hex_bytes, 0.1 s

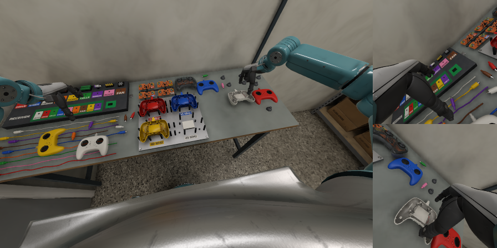R 293 443 478, 3 98 -17, -15 18 97, 55, tips 15 -1 124, 15 95 126, 6 43 74. L -439 390 312, 0 100 1, 19 1 -98, 96, tips 15 12 123, 21 -106 124, 4 -106 125. Base. Camera 531, 0 86 50, 100 0 0

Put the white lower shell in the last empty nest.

7E181A85B8008008006C9800800800800800800800800800800800800800800800000800800800800800800800800800800800800
